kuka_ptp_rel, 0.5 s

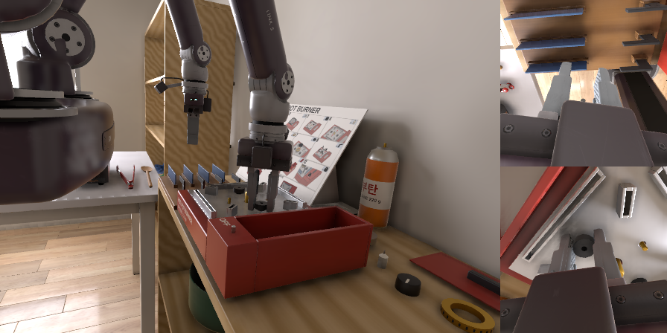R joints -25 18 56 76 0 31 152, 404 -30 75, 0 0 -100, -80 60 0, 25. L joints 21 16 22 118 -1 24 -35, 349 301 151, -1 0 -100, -26 -97 0, 30. Torso joints 727. Base. Camera 158 -492 262, 41 88 -22, 91 -41 7

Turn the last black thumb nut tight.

R: PTP_REL {A1 0.10, A2 1.07, A3 0.18, A4 -0.67, A5 0.08, A6 -0.52, A7 11.65}
R: GRIP(19.6)
L: PTP_REL {A1 -0.03, A2 1.00, A3 0.21, A4 -0.11, A5 -0.05, A6 -1.07, A7 0.08}
SET_torso({t1 5.9})
